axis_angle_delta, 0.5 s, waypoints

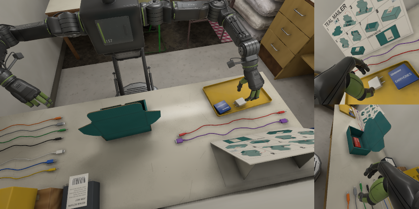R 389 -373 171, 0 0 -100, 60 80 0, 49, tips 15 15 125, 24 79 125, 6 79 126, -10 40 66, -22 39 59. L 496 578 98, 0 -1 -100, -96 -29 0, 46, tips 15 -16 124, 24 -77 126, 6 -77 125, -10 -40 66, -22 -39 60. Base. Camera 870 105 755, -52 5 -85, 17 98 -5

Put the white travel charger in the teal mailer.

right rotation: -0.53 0.82 -0.18 0.1; gripper: 5.0; thumb: 0.0 0.0 0.0; index: 0.0 0.0 0.0; middle: 0.0 0.0 0.0; ring: 0.0 0.0 0.0; little: 0.0 -0.1 0.0
left position: 0.3 1.9 -0.2; rotation: 0.66 0.13 0.74 0.7; gripper: 4.6; thumb: 0.0 0.0 0.0; index: 0.0 0.0 0.0; middle: 0.0 0.0 0.0; ring: 0.0 0.0 0.0; little: 0.0 0.0 0.0
base: 0.0 0.0 0.0
